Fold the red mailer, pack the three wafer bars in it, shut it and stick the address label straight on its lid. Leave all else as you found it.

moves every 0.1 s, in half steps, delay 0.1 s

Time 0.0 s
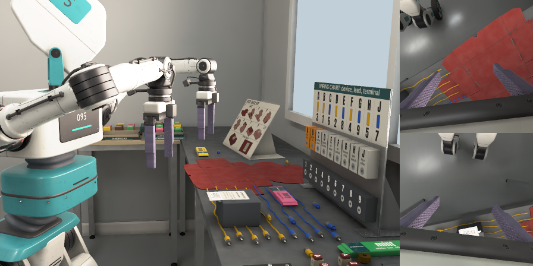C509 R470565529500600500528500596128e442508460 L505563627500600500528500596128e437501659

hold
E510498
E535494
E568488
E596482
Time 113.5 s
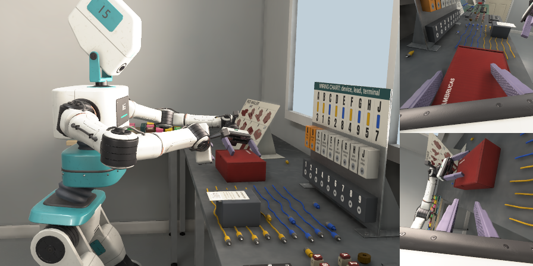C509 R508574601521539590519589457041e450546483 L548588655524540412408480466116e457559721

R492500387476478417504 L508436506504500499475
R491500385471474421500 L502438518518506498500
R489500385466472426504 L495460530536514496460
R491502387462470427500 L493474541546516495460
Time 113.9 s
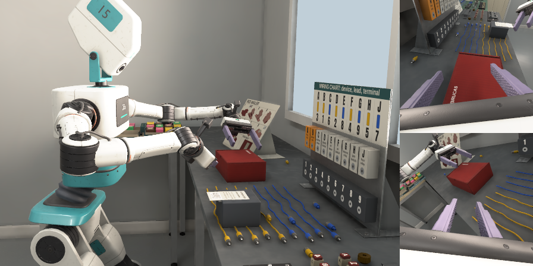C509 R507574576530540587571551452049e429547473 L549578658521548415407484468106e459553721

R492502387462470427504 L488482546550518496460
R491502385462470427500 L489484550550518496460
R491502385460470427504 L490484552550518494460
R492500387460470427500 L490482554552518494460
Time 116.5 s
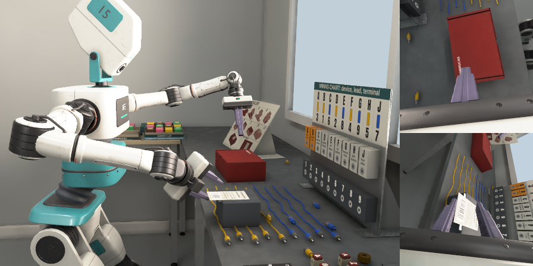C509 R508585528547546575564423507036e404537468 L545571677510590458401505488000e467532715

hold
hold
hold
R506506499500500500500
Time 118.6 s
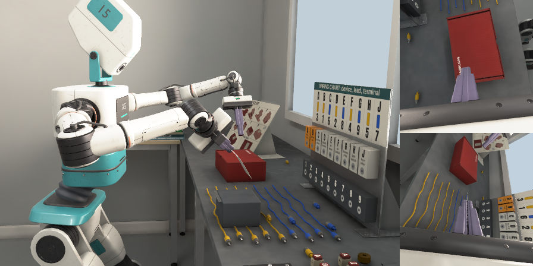C509 R523561560542550576570429508000e431542473 L545571677510590458401505488000e467531716

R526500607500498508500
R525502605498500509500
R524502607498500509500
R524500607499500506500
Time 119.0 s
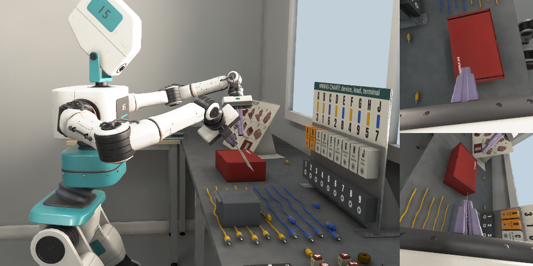C509 R528561584537553576575434510000e450542483 L545571677510590458401505488000e467531716

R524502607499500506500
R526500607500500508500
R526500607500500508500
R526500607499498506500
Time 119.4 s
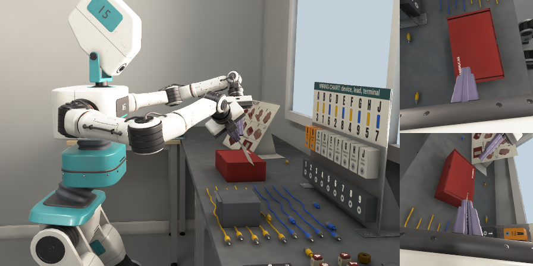C509 R533561608533556576579439511000e466540499 L545571677510590458401505488000e467531716

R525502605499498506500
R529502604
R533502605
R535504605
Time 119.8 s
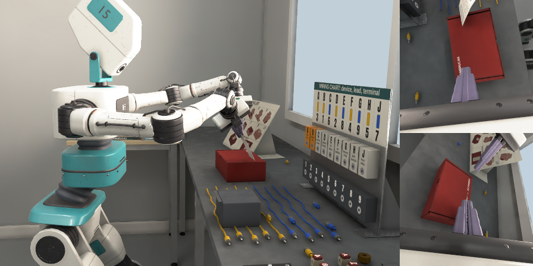C509 R539562632529559576581443513000e477537520 L545571677510590458401505488000e467531716

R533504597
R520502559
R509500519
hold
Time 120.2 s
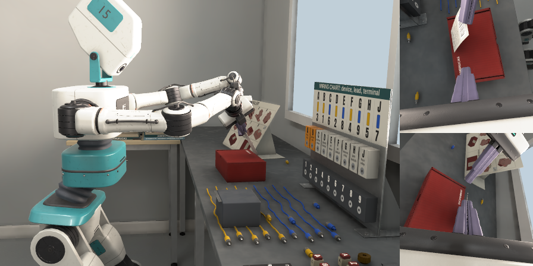C509 R544562652529559576581443513000e481536541 L545571677510590458401505488000e467531716

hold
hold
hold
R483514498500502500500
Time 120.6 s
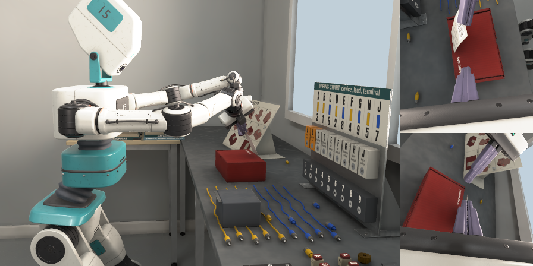C509 R545562652530558576581443512000e481536541 L545571677510590458401505488000e467531716

R467530498500504500500 L502502493
R460536495e494502465 L510514456500498500500
R462538495 L520526419
R466544494 L524532402
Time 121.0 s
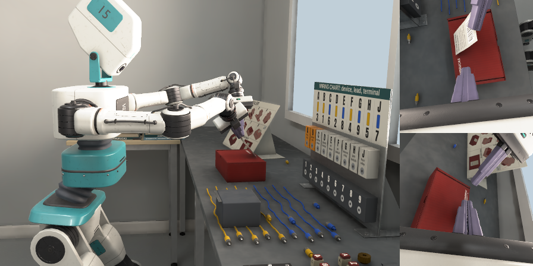C509 R539567651532558575581442510000e481537535 L546572673510590458401505488000e468531714

R472548496 L522534402500498500500
R481542498 L517544416
R487534499 L511552434500498500500
R494520499 L505542462
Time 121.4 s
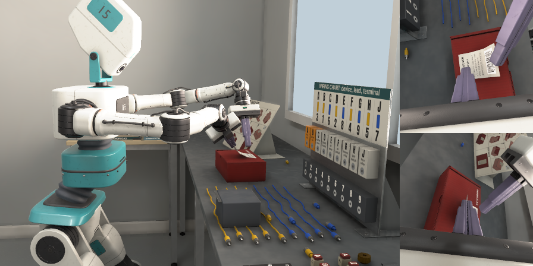C509 R533577650532558575581442510000e480541531 L550580653510591459401505487000e474534705

R498508500 L501524487
L500516500
R500500500500500500514 L500514502
L500512502
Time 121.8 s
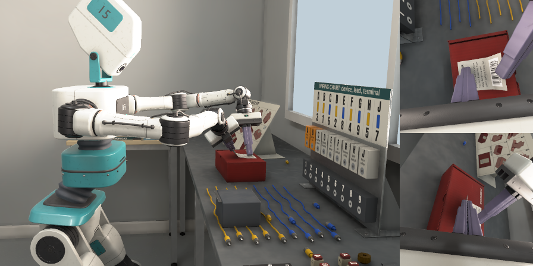C509 R532579650531558575581443510000e480542531 L551586648510590459401505486000e475537703

hold
hold
hold
R502498501
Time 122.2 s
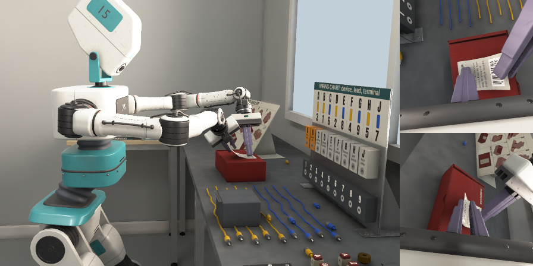C509 R532579650531558575581442510014e480542531 L551587648511590458401505486000e475538704

R502496501
hold
R499498496
R491484478
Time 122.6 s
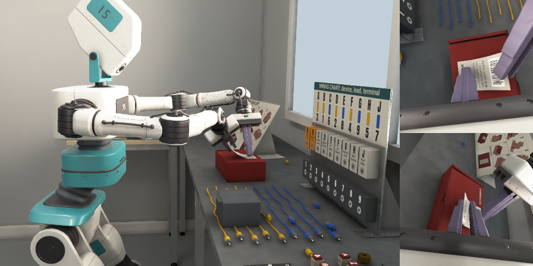C509 R532579650532558575581442510014e480542531 L551587648511590458401505486000e475538704

R485468454500500500511 L498506500
R486462440 L482488500
R489464437500500500529 L464472496
R493466436 L458478496
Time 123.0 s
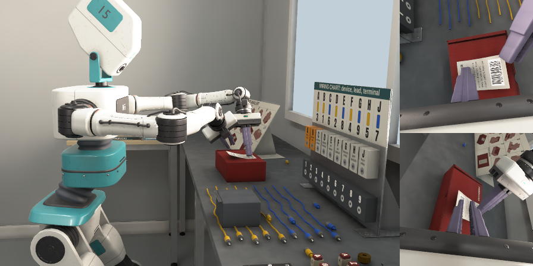C509 R530573641532558575581442510014e478539522 L550586648510591459401505486000e475538705

R501472434500498500531 L460504495
R505474433 L477526497
R503474434500500502518 L492530500
R503472434 L498518500
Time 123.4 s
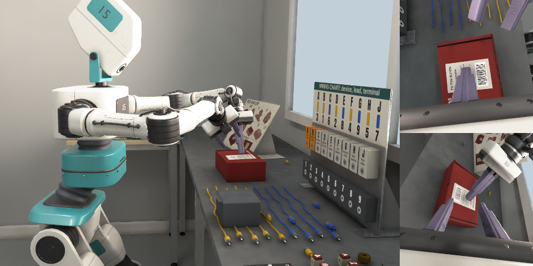C509 R529566627532558575581442511062e473538510 L542586647511591459401505486000e471538711

R502474438 L500508500
R501486463
R501496487 L496506499
L481486496
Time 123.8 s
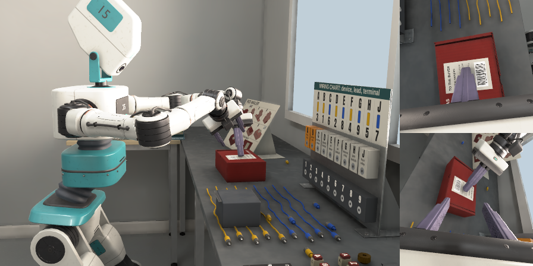C509 R530561615531558575581442510080e468537502 L542587647511590459401505486000e470539711

L462468495
L457476494
L462506495
L477528497
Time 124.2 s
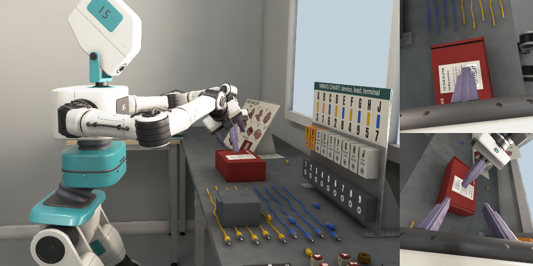C509 R530561614531558575581443510080e468537502 L535583646511591459401505486000e468538715

L494532499
L500520500
L500510500
hold
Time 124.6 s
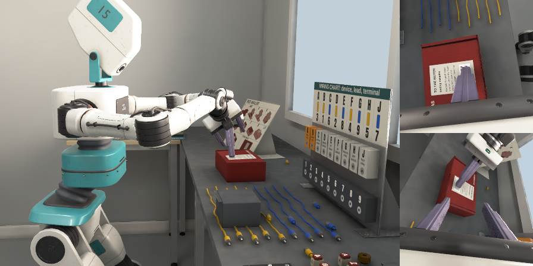C509 R530561614531558575581443510080e468537502 L532587645511590459401505486000e466540717

L500504502500500500510
L500472508500500500507
Re500500498 L498436519500500502530e497466503
L494428545
R500500500 L490444570500500500540
